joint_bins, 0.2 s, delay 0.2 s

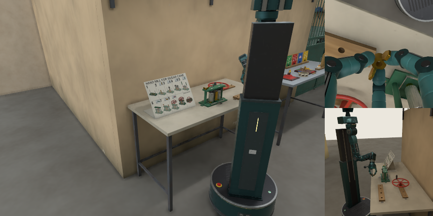R joints -13 1 111 -36 -93 -122, 415 13 165, 0 0 -100, -61 79 0, 14, tips 0 -15 152, 14 8 151, -12 7 151. Torso joints 836. Base. Camera -1547 295 797, 88 22 -41, 22 -97 -3

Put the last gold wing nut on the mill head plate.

128 128 128 128 128 128 1 128 128 128 128 128 128 128 128 128 128 155 129 140
